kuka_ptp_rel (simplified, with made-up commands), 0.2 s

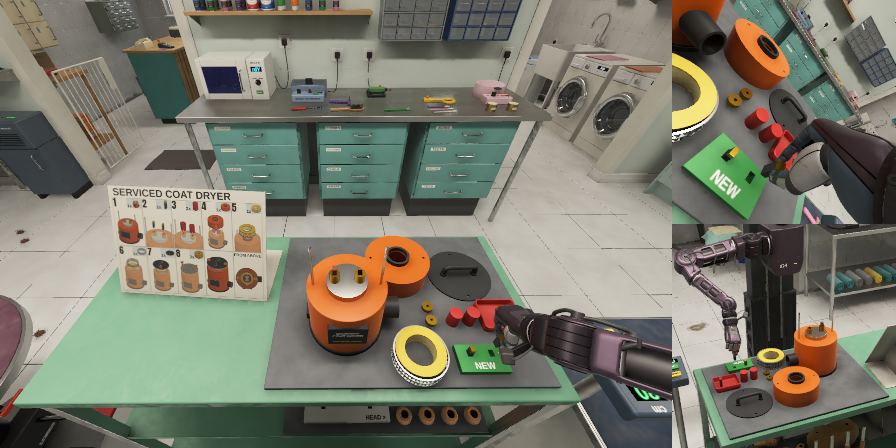R joints 78 90 -115 122 24 -44 67, 372 -380 97, -3 -15 -99, 100 -7 -2, 2, tips 13 28 104, 13 48 106, 6 37 55, -8 34 50, -18 34 45. Torso joints 746. Base. Camera 133 -11 654, 75 -6 -66, -8 -100 0

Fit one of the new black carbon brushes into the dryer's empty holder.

PTP_REL {A1 3.48, A2 -2.16, A3 5.21, A4 2.81, A5 8.33, A6 -8.72, A7 -4.88}
GRIP(0.0)
SET_middle({middle_x 0.0, middle_y 1.1, middle_z -1.4})
SET_ring({ring_x 0.1, ring_y 1.0, ring_z -1.6})
SET_little({little_x -0.2, little_y 0.8, little_z -1.7})
